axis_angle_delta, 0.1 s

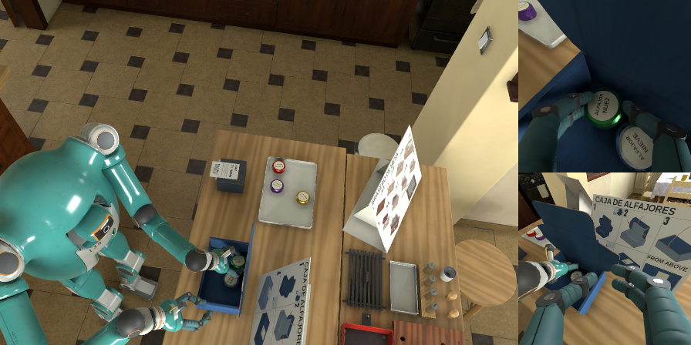R 567 -92 1047, 58 58 -57, 71 -71 0, 20, tips 0 -19 145, 12 18 146, -12 18 146. L 565 160 829, 42 49 -77, 72 -69 -4, 45, tips 0 33 145, 12 -23 146, -12 -35 147. Base. Camera 793 -366 2356, -17 51 -84, 92 39 5

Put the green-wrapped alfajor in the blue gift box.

right position: 0.0 0.0 0.0; gripper: 2.0; thumb: 0.0 0.0 0.0; index: 0.0 0.0 0.0; middle: 0.0 0.0 0.0
left position: 0.0 0.0 -1.7; rotation: -0.66 -0.50 -0.57 0.1; gripper: 3.0; thumb: 0.0 -0.5 -0.1; index: 0.0 0.0 0.0; middle: 0.0 0.8 -0.1
base: 0.0 0.0 0.0
